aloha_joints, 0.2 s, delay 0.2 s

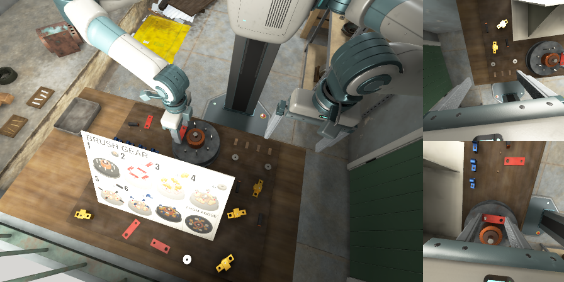R joints 95 39 -104 111 -90 79 -17, 563 -181 102, 0 0 -100, -100 2 0, 63. L joints 100 36 -84 104 -79 100 -110, 580 162 276, 0 0 -100, 0 -100 0, 128. Torso joints 729. Base. Camera 867 -1 746, -42 -9 -90, -28 96 3
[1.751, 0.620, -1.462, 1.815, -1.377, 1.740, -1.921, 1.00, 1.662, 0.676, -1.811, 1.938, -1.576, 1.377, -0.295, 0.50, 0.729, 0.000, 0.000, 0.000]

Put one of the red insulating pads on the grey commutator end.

[1.750, 0.620, -1.462, 1.813, -1.377, 1.740, -1.923, 1.00, 1.658, 0.678, -1.811, 1.934, -1.577, 1.375, -0.302, 0.42, 0.729, 0.000, 0.000, 0.000]
